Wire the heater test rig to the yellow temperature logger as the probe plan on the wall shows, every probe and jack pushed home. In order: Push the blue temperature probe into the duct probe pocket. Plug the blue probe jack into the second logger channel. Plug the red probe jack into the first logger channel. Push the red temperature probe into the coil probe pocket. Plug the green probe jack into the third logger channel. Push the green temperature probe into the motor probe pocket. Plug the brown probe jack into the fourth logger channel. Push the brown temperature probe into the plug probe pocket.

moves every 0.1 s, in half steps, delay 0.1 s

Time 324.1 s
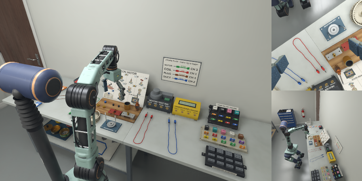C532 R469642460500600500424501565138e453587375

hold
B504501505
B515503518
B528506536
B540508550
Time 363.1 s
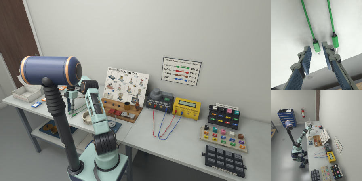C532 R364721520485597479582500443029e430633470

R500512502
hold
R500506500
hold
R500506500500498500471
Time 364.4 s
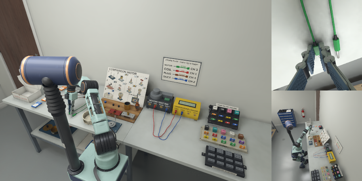C532 R364722520486597479583500444013e430634470

R502410499496506507500e510468484
R505386497491510512500
R507368496483508527500
R508362492475504541500
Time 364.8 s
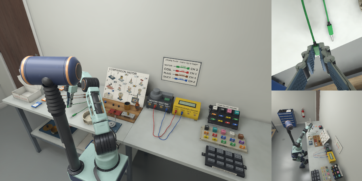C532 R364701519477594476579504439013e433627467

R511362490470498552500
R509370488471494559500
R510380486474494562500
R514380487478496564500
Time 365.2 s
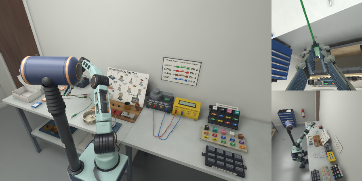C532 R366672517444572459575522438013e448624470

R518376486481496565500
R522374485485498566500
R528366480493504562500
R531360477500510556500
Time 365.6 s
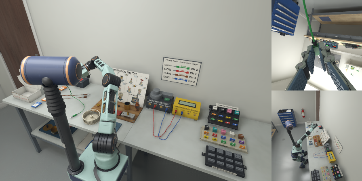C532 R371645514419533451559547435013e465623470

R530354472507514547500
R530356472509518537500e552438426
R527356474511520530500
R526352478515522524500
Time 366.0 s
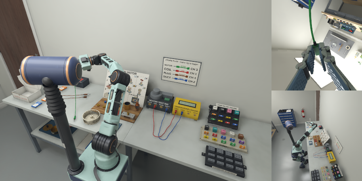C532 R377613508407507463532566433013e481612458

R525352482512524519500
R525350484510524517500
R522352485507520512500
R525354490504518509500
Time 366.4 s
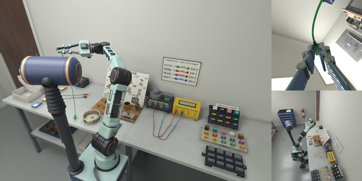C532 R382580503402498480511576435013e484599439

R531356491500516508500
R539362491496514507500
R564386493490512506500
R592412494484510504500
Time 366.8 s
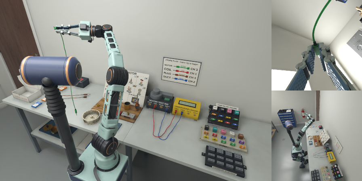C532 R390550501401494492501575434013e480595432

R619448493481510503500
R629480489477512502500
R636494485471514501500
R640500484469514500500
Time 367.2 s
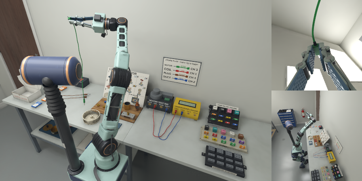C532 R416540499400491503492563423013e484594425

R643504482465518501500
R646504479460522504500
R643502472457524508500
R639504471454526511500
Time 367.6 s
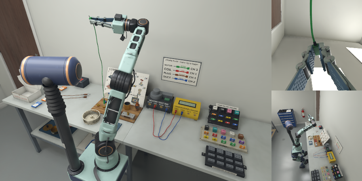C532 R447540495403492521477539411013e487591412

R635504472453530515500
R631504471450530516500
R633508470448532520500
R633516472447532524500
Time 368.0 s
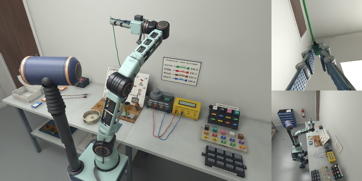C532 R476540489411494546454502411013e487590403

R627538472446530526500
R620564474447530524500
R604592479445530523500
R587612481445530523500
